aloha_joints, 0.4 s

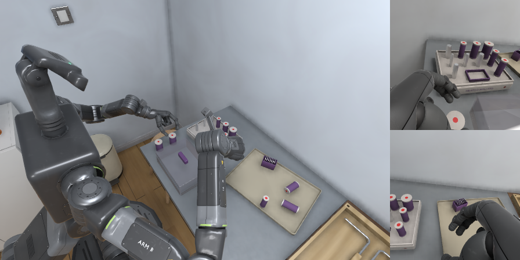R joints 86 69 -56 121 71 -79 79, 500 -260 221, 12 41 -90, 93 -36 -4, 37, tips 15 21 124, 24 73 125, 6 74 125, -10 40 66, -21 39 60. L joints 37 38 -36 133 35 -69 82, 452 54 93, 8 -70 -71, -99 -11 0, 49, tips 15 -15 124, 24 -78 125, 6 -79 125, -10 -40 66, -22 -39 60. Torso joints 190. Base. Camera 118 -588 823, 42 56 -71, 80 -59 0
[0.639, 0.669, -0.627, 2.314, 0.606, -1.210, 1.428, 0.51, 0.015, -0.015, 0.124, 0.024, -0.078, 0.125, 0.006, -0.079, 0.125, -0.010, -0.040, 0.066, -0.022, -0.039, 0.060, 1.498, 1.208, -0.971, 2.113, 1.237, -1.382, 1.385, 0.39, 0.015, 0.021, 0.124, 0.024, 0.073, 0.125, 0.006, 0.074, 0.125, -0.010, 0.040, 0.066, -0.021, 0.039, 0.060, 0.190, 0.000, 0.000, 0.000]

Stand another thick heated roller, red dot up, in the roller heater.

[0.561, 0.682, -0.640, 2.280, 0.561, -1.108, 1.392, 0.49, 0.015, -0.017, 0.124, 0.024, -0.077, 0.125, 0.006, -0.078, 0.125, -0.010, -0.040, 0.067, -0.021, -0.039, 0.060, 1.498, 1.208, -0.971, 2.113, 1.237, -1.381, 1.385, 0.39, 0.015, 0.021, 0.124, 0.024, 0.072, 0.125, 0.006, 0.073, 0.125, -0.010, 0.040, 0.066, -0.021, 0.039, 0.060, 0.190, 0.000, 0.000, 0.000]
